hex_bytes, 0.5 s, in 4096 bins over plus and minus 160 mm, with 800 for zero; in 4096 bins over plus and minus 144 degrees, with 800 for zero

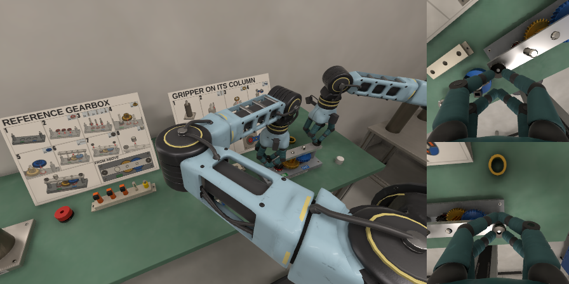R 366 476 566, 1 100 0, 95 -1 32, 0, tips 19 -4 130, 19 6 130, -19 15 129, -19 -11 129. L 172 476 448, 0 100 2, 99 0 -17, 9, tips 21 13 130, 19 -13 130, -19 -5 130, -19 5 130. Base. Camera 588, -2 66 75, 100 3 0

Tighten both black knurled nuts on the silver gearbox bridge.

7F583D7FF7FF7FE8D3FFF80882B7D68007BF7BF8007BE7CA8008497C07FA7BB7FF7FB8028D0FFF800800800800800800800800800800800800800800800
